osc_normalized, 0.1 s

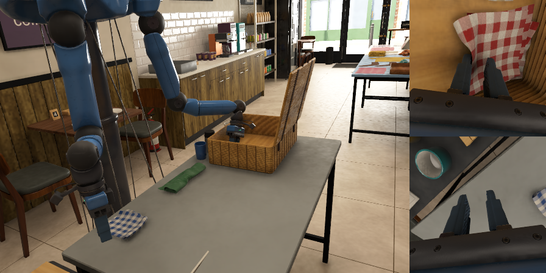R 379 -467 937, 13 -5 -99, -85 50 -14, 29. L 356 392 829, 3 -43 -90, -19 -89 42, 23. Base. Camera 997 -924 1451, -49 80 -34, 87 50 -7

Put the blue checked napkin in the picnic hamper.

[0.000, 0.000, 0.000, 0.000, 0.000, 0.000, 0.39, 0.000, 0.000, 0.000, 0.000, 0.000, 0.000, 0.49, 0.000, 0.000, 0.000]
